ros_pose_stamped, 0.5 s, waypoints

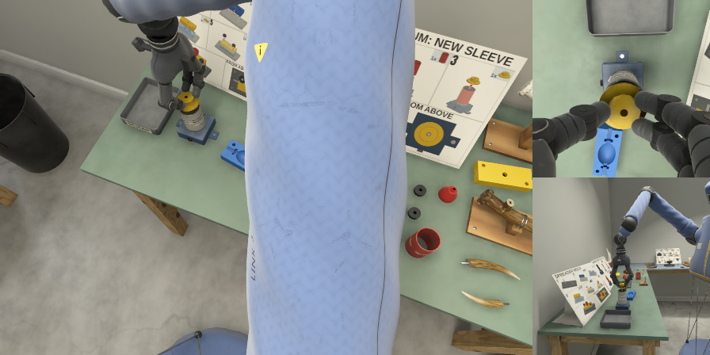R 761 148 164, 0 0 -100, 97 -25 0, 23, tips 0 -23 176, 15 23 178, -15 22 178. Base. Camera 285 -169 901, 38 10 -92, 21 -98 -2
pose: {position: {x: 0.7608, y: 0.1483, z: 0.1643}, orientation: {x: -0.792, y: -0.610, z: 0.000, w: 0.000}}
gripper: {position: 0.0229}
thumb: {thumb_x: 0.0000, thumb_y: -0.0228, thumb_z: 0.1759}
index: {index_x: 0.0152, index_y: 0.0229, index_z: 0.1777}
middle: {middle_x: -0.0152, middle_y: 0.0222, middle_z: 0.1778}
base: {forward: 0.0000, left: 0.0000, turn_left: 0.000}

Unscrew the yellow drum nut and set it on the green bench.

pose: {position: {x: 0.6742, y: 0.1488, z: 0.1854}, orientation: {x: -0.878, y: -0.478, z: 0.002, w: 0.001}}
gripper: {position: 0.0079}
thumb: {thumb_x: 0.0000, thumb_y: -0.0102, thumb_z: 0.1713}
index: {index_x: 0.0152, index_y: 0.0139, index_z: 0.1748}
middle: {middle_x: -0.0152, middle_y: 0.0130, middle_z: 0.1748}
base: {forward: -0.0001, left: 0.0001, turn_left: 0.000}
